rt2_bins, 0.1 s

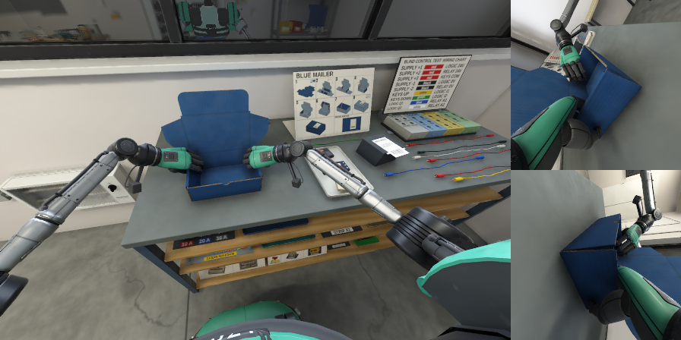R 594 -116 29, 67 9 -74, -6 100 7, 7, tips 15 38 123, 21 59 125, 4 60 125, -12 60 121, -27 60 109. L 590 131 36, 42 -8 -91, 2 100 -8, 18, tips 15 -48 121, 21 -81 125, 4 -80 124, -12 -78 121, -27 -83 110. Base. Head -12 41. Camera 114 -16 497, 68 -15 -71, -20 -98 2

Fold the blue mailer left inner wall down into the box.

0 128 128 128 128 128 128 255 128 128 128 128 128 128 128 128 128 128 128 128 128 128 128 128 128 128 128 128 128 254 128 128 128 128 128 128 128 128 128 128 127 128 128 128 128 128 128 128 128 128
